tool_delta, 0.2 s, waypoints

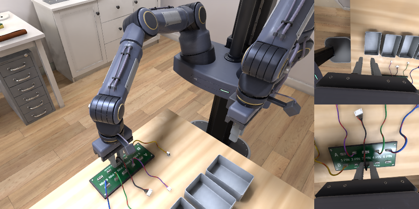R -127 600 407, -1 100 0, -69 -1 -72, 17. L 219 455 396, -1 100 0, -69 0 -72, 23. Camera 634, 0 66 75, 100 0 0

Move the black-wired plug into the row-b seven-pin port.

R500499507501500500493 L500500500
